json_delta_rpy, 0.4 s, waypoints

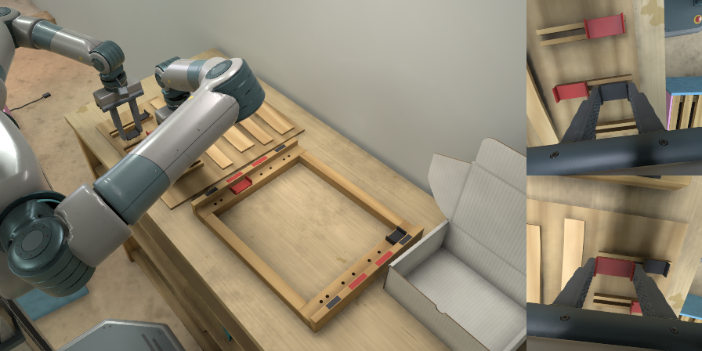R 516 132 87, 1 0 -100, -100 -1 -1, 59. L 431 336 75, 0 -1 -100, -100 -1 0, 44. Base. Camera 81 -837 1033, 40 57 -72, 79 -62 -5

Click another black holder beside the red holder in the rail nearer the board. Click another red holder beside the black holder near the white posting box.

{"right": {"position": {"x": 25.9, "y": -96.6, "z": 40.0}, "rotation": {"roll": -0.2, "pitch": 0.3, "yaw": -0.4}, "grip": 0.38}, "left": {"position": {"x": 12.9, "y": -48.3, "z": 50.0}, "rotation": {"roll": 0.2, "pitch": 0.0, "yaw": 0.0}, "grip": 0.26}, "base": {"forward": -0.3, "left": -0.3, "turn_left": 0.0}}
